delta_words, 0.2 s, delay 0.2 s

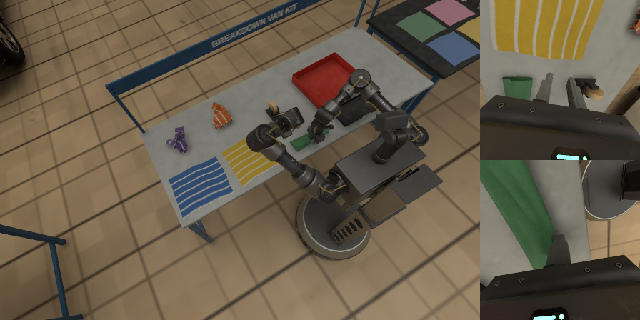R 332 1387 801, 0 100 0, 45 0 -89, 0. L 113 1261 805, -19 93 32, -46 -37 81, 28. Base. Camera 1407, -8 89 45, 100 9 0

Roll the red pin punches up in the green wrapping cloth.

R left 4 up 5 away 6 tipaway 0 L right 0 B500500500
